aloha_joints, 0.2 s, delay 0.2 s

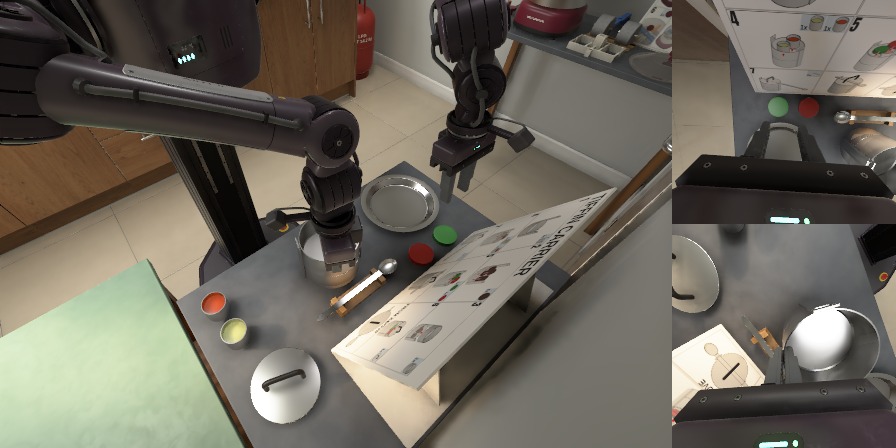R joints 103 14 -120 87 -64 14 108, 505 -56 92, 0 0 -100, -82 57 0, 3. L joints 113 29 -126 84 -62 17 -45, 587 192 157, 12 -2 -99, -17 -98 0, 39. Torso joints 735. Camera 734 -273 612, -44 43 -78, 72 69 -3
[1.972, 0.512, -2.206, 1.470, -1.080, 0.296, -0.791, 0.35, 1.803, 0.243, -2.096, 1.523, -1.113, 0.239, 1.886, 0.03, 0.735]

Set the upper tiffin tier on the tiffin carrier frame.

[1.972, 0.512, -2.207, 1.470, -1.080, 0.296, -0.791, 0.35, 1.802, 0.251, -2.093, 1.527, -1.111, 0.240, 1.883, 0.46, 0.735]
